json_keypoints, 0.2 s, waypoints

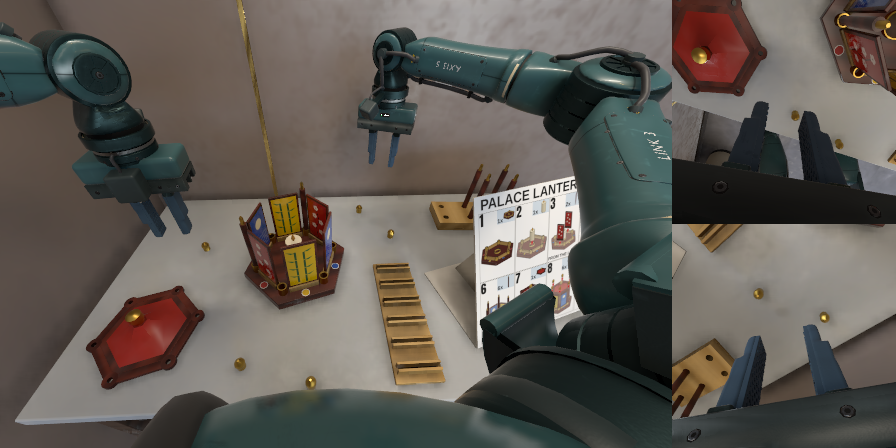R 528 -379 238, -1 0 -100, 74 67 -1, 34. L 475 50 259, 0 1 -100, -31 -95 -1, 28. Base. Head -28 43. Camera 103 -39 527, 65 -34 -68, -46 -89 0
{"right": {"points": [529.4, -378.3, 358.3, 508.5, -396.7, 238.5, 548.2, -360.7, 238.1]}, "left": {"points": [475.2, 49.2, 379.2, 467.4, 27.6, 259.0, 481.9, 72.9, 259.3]}, "base": [0.0, 0.0, 0.000], "head": [-0.482, 0.742]}

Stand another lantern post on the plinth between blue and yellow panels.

{"right": {"points": [511.9, -427.4, 357.3, 490.8, -446.1, 237.6, 530.4, -410.0, 237.0]}, "left": {"points": [475.1, 49.0, 379.2, 467.3, 27.6, 259.0, 481.9, 72.9, 259.4]}, "head": [-0.481, 0.742]}
